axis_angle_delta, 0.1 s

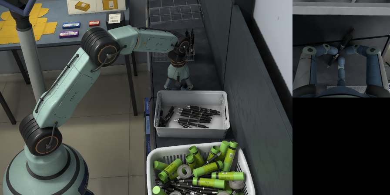R 482 332 4, 0 0 -100, -82 57 0, 22, tips 0 -19 132, 17 10 133, -16 10 133. Base. Camera 434 -744 1012, -7 72 -69, 100 1 -8

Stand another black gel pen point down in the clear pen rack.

position: 0.0 0.0 -0.7; rotation: -0.05 -0.94 -0.35 0.1; gripper: 2.2; thumb: 0.0 0.0 0.0; index: 0.0 0.0 0.0; middle: 0.0 0.0 0.0
